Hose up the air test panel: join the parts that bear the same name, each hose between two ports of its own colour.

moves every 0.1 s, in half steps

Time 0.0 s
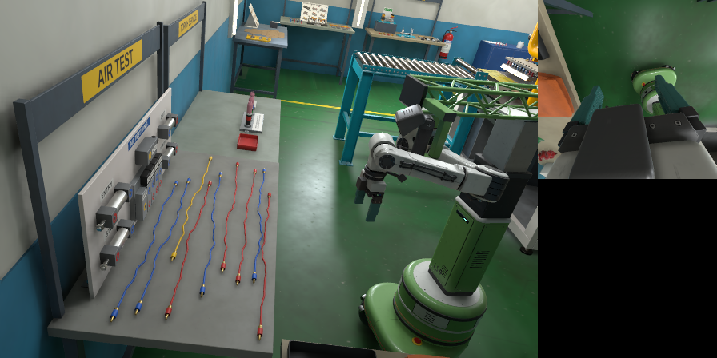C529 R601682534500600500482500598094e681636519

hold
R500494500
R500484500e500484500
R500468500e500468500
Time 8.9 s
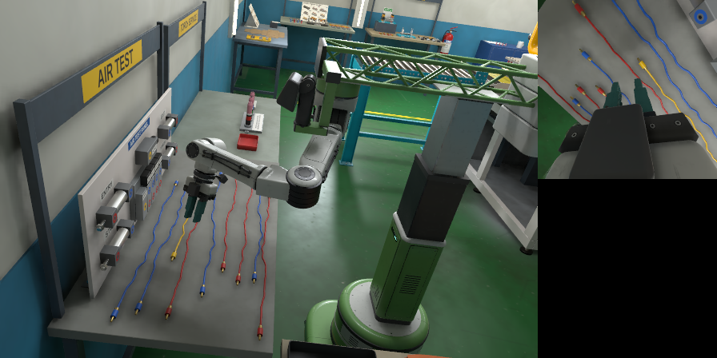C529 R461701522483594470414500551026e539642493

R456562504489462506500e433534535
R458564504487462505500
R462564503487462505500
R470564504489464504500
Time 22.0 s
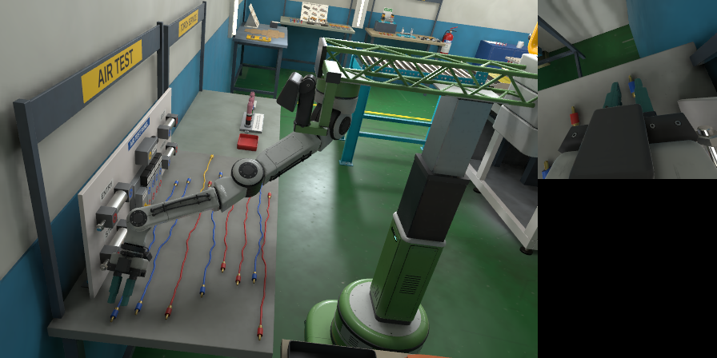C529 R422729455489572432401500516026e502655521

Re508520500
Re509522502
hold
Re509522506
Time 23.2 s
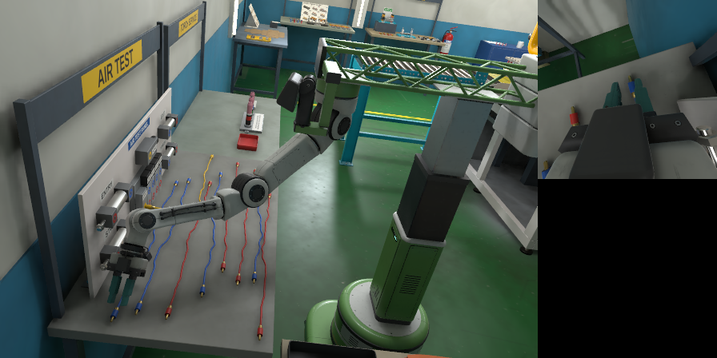C529 R422729455489573432401500516026e505669527

R502500500498500500504e497520519
R500502500498502500500e497516519
R498508500500504500500e496508513
R490516502500508500500e497500505
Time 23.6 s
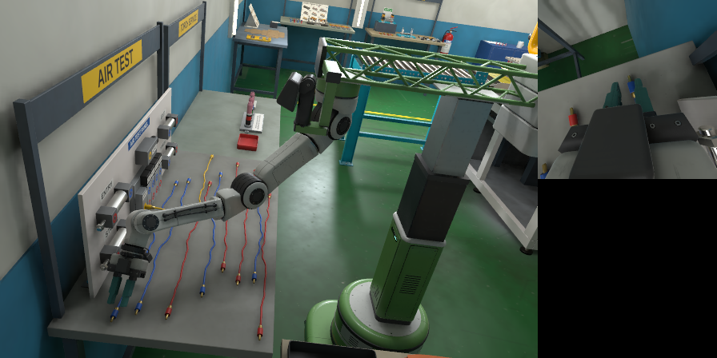C529 R422730455488572432402500518026e505672530

R488526500498512500500
R490530500498510500500
R494528499
R498522500500502500500
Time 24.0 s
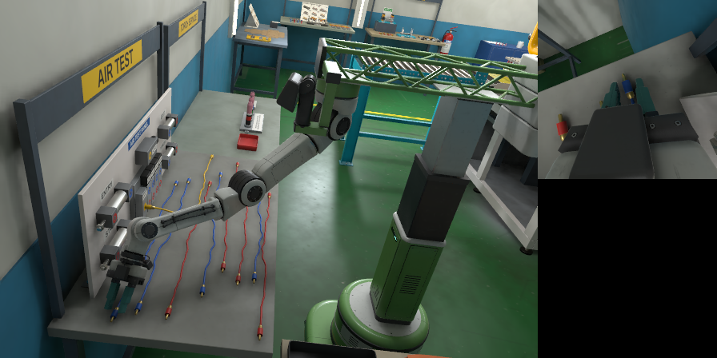C529 R420736455484572432403500524030e503669530

R500516502
hold
hold
R500502500500500500470
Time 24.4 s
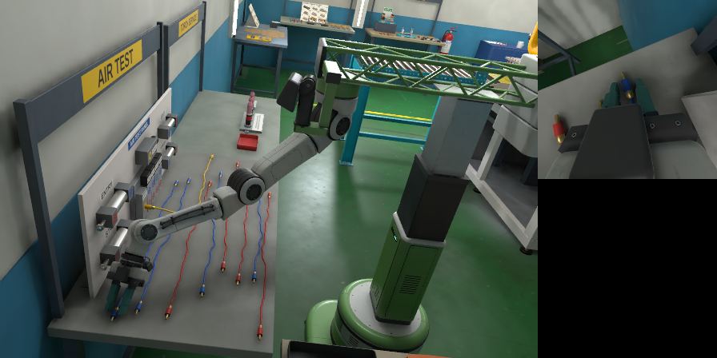C529 R420738455483572432403500524030e502668530

hold
hold
hold
hold
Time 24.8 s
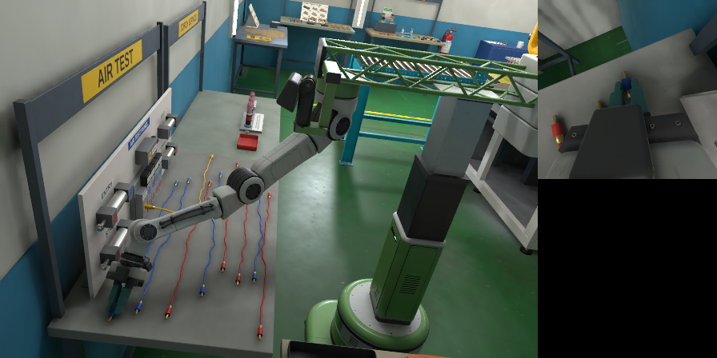C529 R419738455483571432403500524015e502667530

hold
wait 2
R504502499500500500515
hold
hold
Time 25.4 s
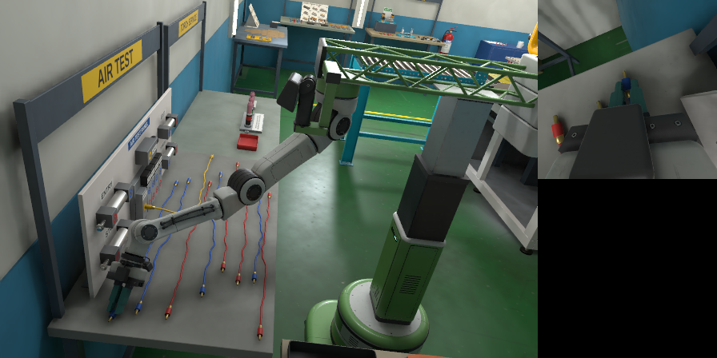C529 R419738455483571432403500524014e502668530

hold
hold
hold
hold
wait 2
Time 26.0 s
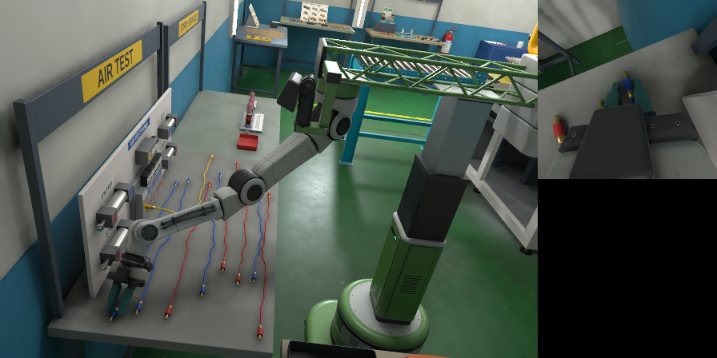C529 R420738455483571432403500524029e503668530

hold
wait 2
R498500502
R500492500
R500482500
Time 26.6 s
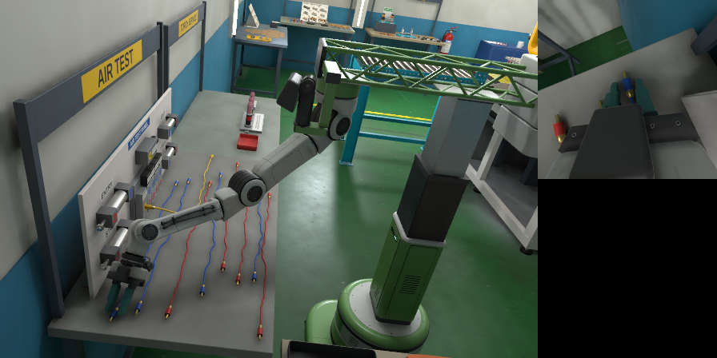C529 R420737455483571432403500524029e503669530

R502468498
R502464502
R502470500
R502482500
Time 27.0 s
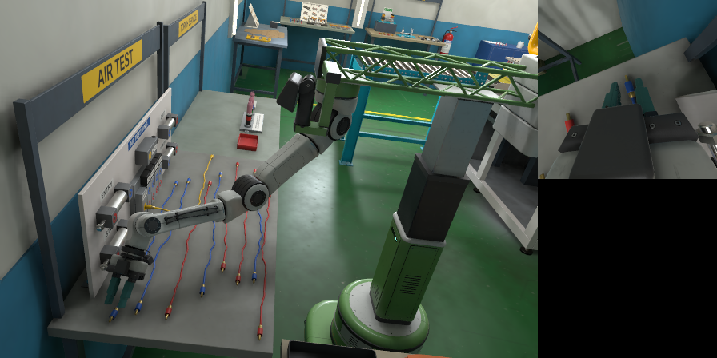C529 R420731455483571432403500524029e506673530

R500490500
hold
hold
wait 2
R500508500
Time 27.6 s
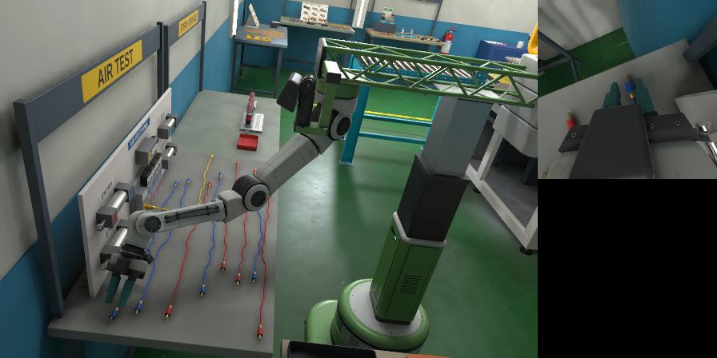C529 R420730455483571432403500524029e506674530

R500518498
R500530498502500500500
R497534496
R498530498
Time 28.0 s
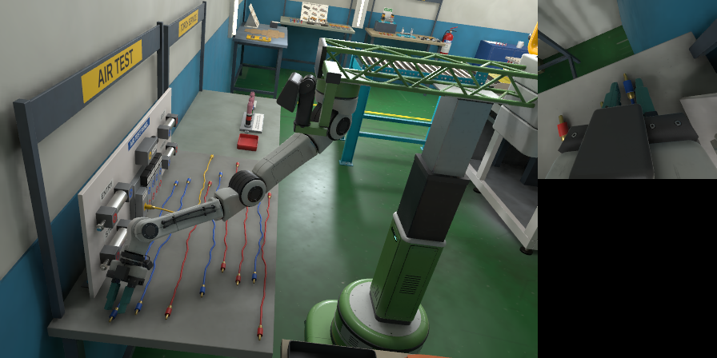C529 R420736455483572433403500524029e503669530

R498518500
R500508502
hold
hold
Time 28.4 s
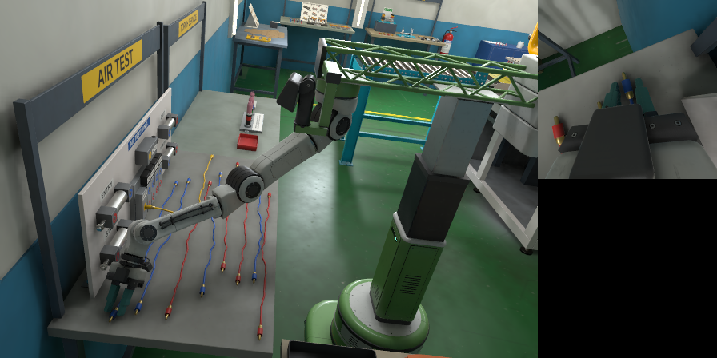C529 R419738455483572433403500524029e501665529

R502502500500498500471
hold
hold
hold
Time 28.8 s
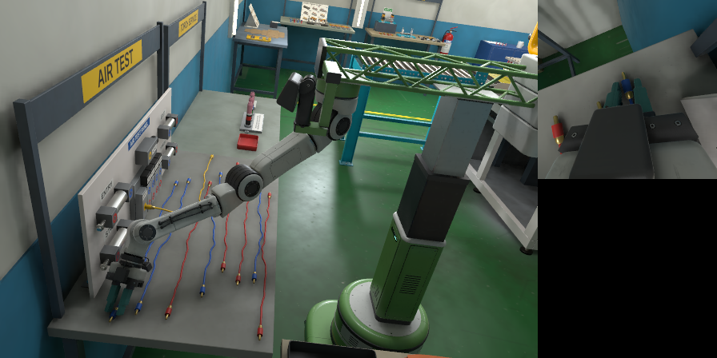C529 R419738455483572432403500524020e500664529

hold
hold
hold
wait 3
R504496499
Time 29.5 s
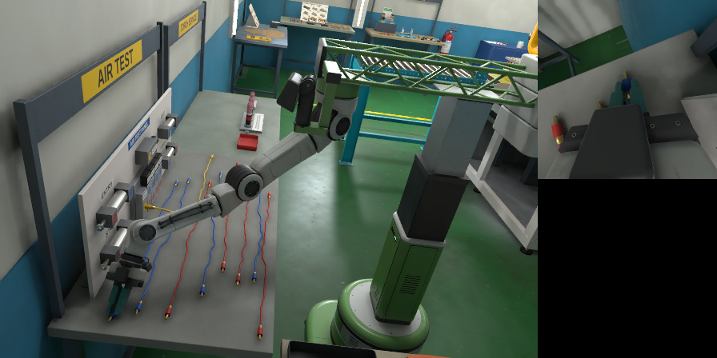C529 R419738455483572432403500523014e500664529

R507488497
R516476497500502500500e544556496
R527468501500506500500e560572495
R534468508500508500500
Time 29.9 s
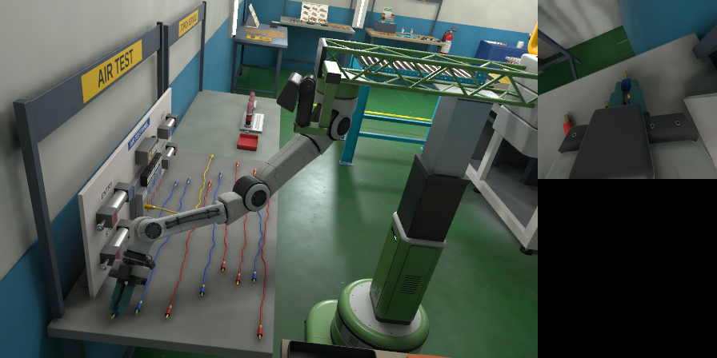C529 R423734454483572433403500525014e509675529

R545466512500512500500
R556466518500520500500
R564466525500526500500
R569470540500532500500
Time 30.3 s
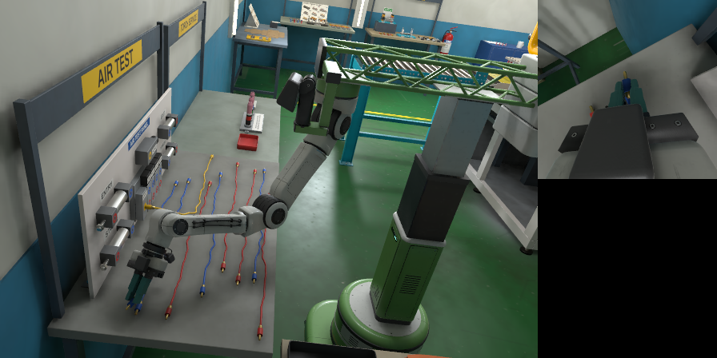C529 R433727458474572436407500538014e526691532

R571474554500538500500
R568478567500540500500
R560478572500540500500
R549480574500540500500
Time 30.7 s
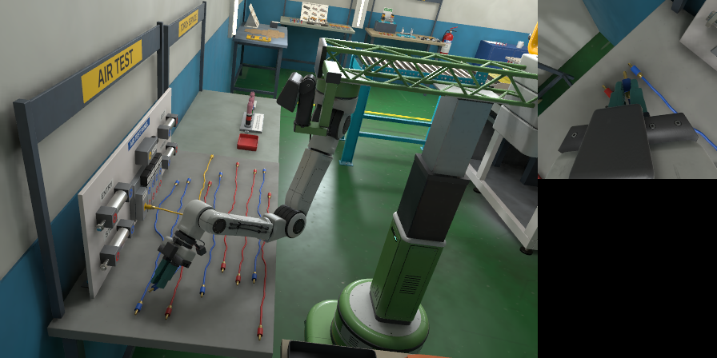C529 R447722472457572446421500562014e544705542

R538480574500540500500
R525482577500542500500
R516482576500542500500
R506484576500540500500
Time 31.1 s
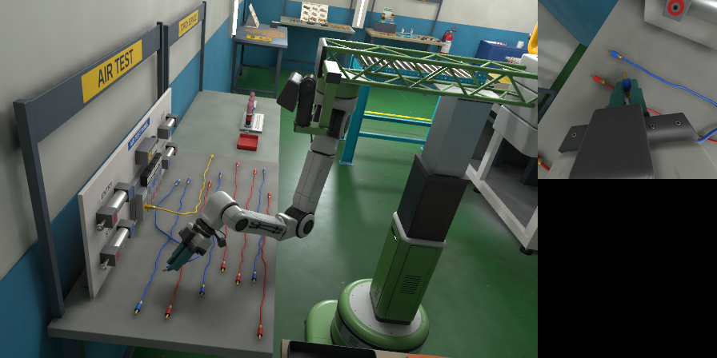C529 R453718488443572460443500582014e552710551

R496486578500540500500
R486488578500542500500
R476490580502542500500e504500501
R464492578502540500500e496496489
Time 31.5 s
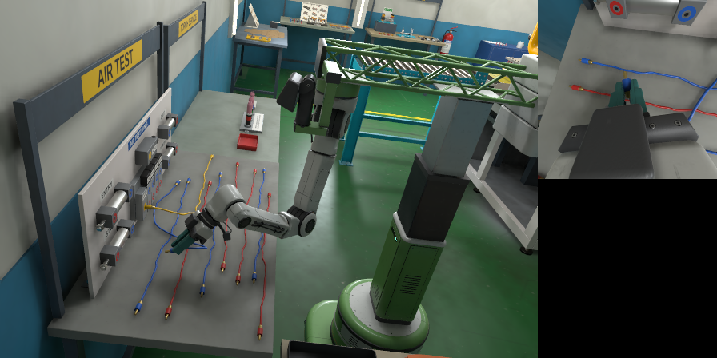C529 R452715503435572476466500594014e554712555

R453496574500540500500
R439498566500540502500
R431500554500538502500
R423502537500530500500
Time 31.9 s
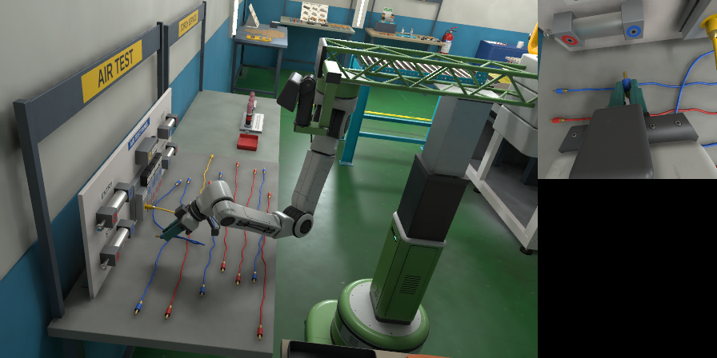C529 R439715519430572498498500600014e549709549

R425502522500520500500
R443500511
R466500504
R484500501500500500500
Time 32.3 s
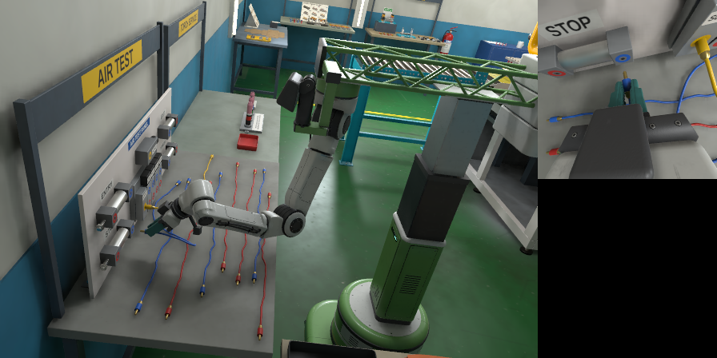C529 R428715522431572505507500600014e541704543

R492500500
hold
hold
hold
hold
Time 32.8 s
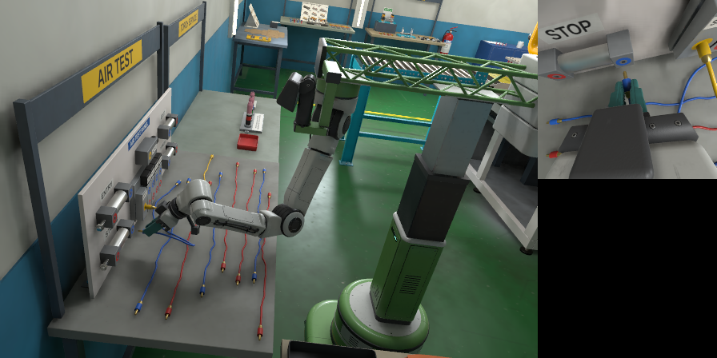C529 R426715522431572505507500600014e540704542

hold
R488500500500500502500
R474500501
R474500501
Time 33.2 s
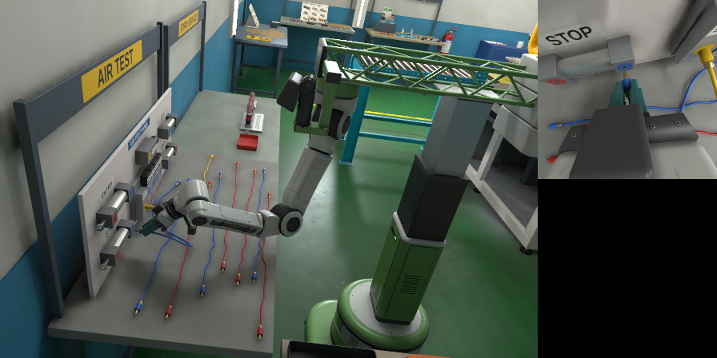C529 R422715522430572505507500600014e539703541

R480498502
R486498501
R490498500
R496500499
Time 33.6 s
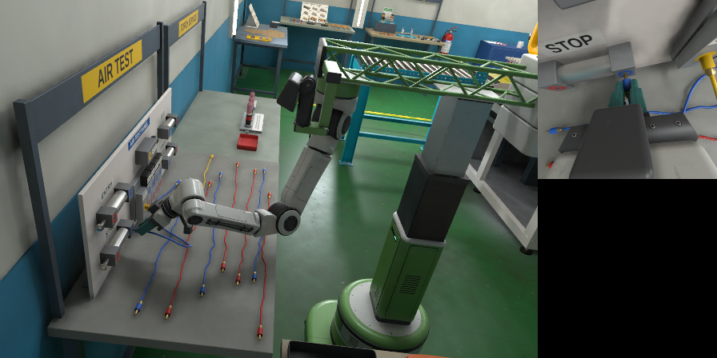C529 R420715522431572505507499600014e536702540

hold
hold
R490500500
R480500500500496500500
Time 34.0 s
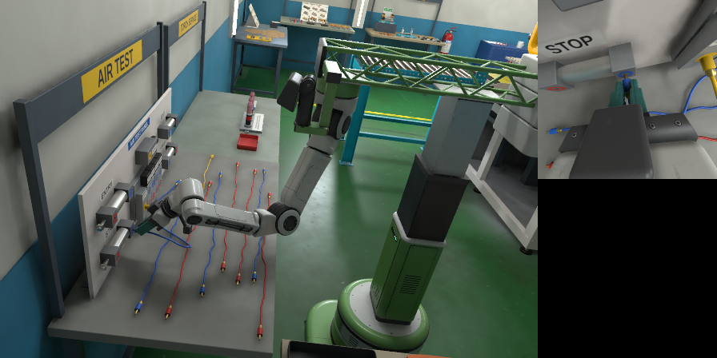C529 R419715522431572505507499600014e536701540

R472500501498494502500
R468498502498494502500
R467500500
R467500500
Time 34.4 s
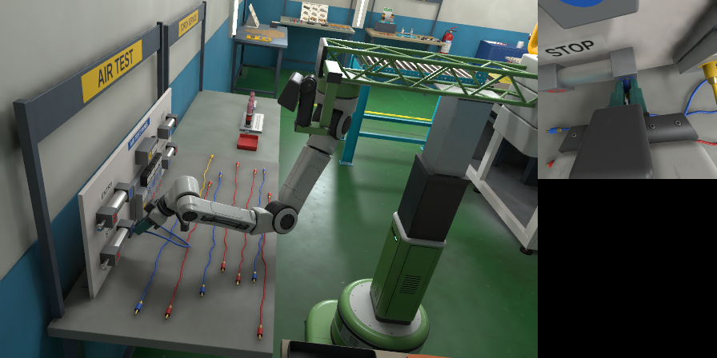C529 R417715522433574504504499600013e533699539

R469500500
R476500500
R490500500
R500500500500498508500
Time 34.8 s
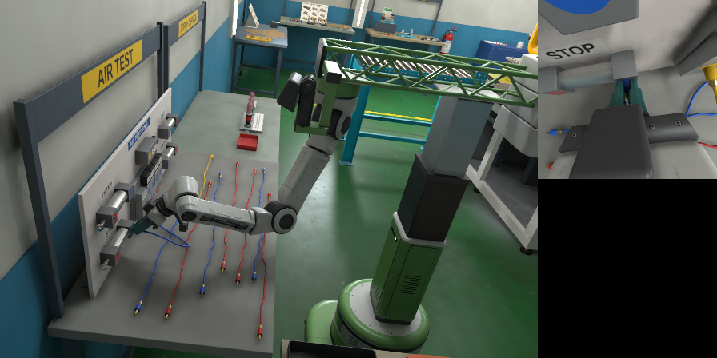C529 R416715522432573503504499600013e533699539

R506500499499498506500
R508500500
R508500500
hold
hold
